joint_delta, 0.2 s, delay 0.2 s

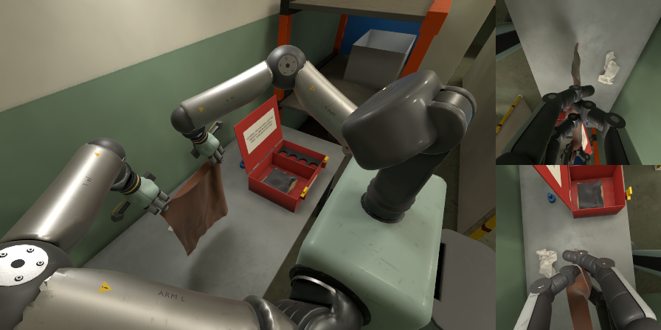R joints 130 -5 -139 79 -74 42 -26, 585 -133 430, 0 -38 -92, -100 0 0, 0, tips 0 -3 142, 23 -13 139, 0 10 150, -23 -12 141. L joints 128 32 -127 95 -50 39 -22, 582 130 434, 0 -34 -94, 100 -2 1, 0, tips 0 -2 140, 23 13 139, 0 -14 149, -23 13 140. Torso joints 888. Base. Camera 102 329 1016, 43 -59 -69, -82 -58 -1

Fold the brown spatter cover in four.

R456490480451531456512501t500519487i500500500m500475488r500498499 L451487522449497455460500t500486490i500500500m500524490r500500500 B500500500
